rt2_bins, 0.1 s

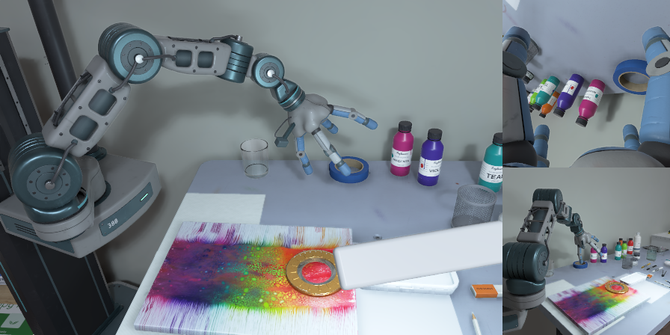R 592 341 157, 55 30 -78, -42 91 5, 160, tips 0 -94 158, 94 0 158, 0 93 158, -94 0 157. Camera 824 -513 634, -42 75 -51, 89 44 -8

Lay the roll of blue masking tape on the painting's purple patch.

0 127 136 128 120 125 138 0 128 128 128 128 128 128 128 128 128 128 128 128
